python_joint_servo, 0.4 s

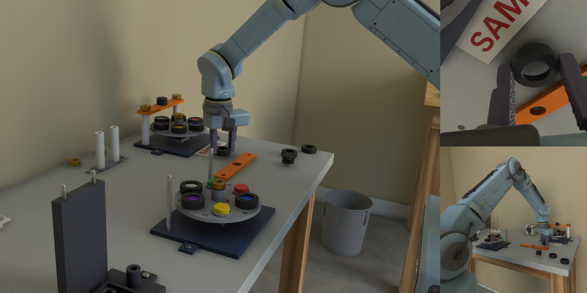R joints -2 48 -10 86 -5 55 11, 648 -43 22, 0 -1 -100, -60 -80 1, 37. Torso joints 506. Base. Camera 224 867 367, 39 -86 -32, -90 -43 5
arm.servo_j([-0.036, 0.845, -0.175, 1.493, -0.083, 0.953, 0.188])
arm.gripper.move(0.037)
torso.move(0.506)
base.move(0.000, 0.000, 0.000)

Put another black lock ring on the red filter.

arm.servo_j([-0.118, 0.715, -0.165, 1.604, -0.121, 0.971, 0.181])
arm.gripper.move(0.027)
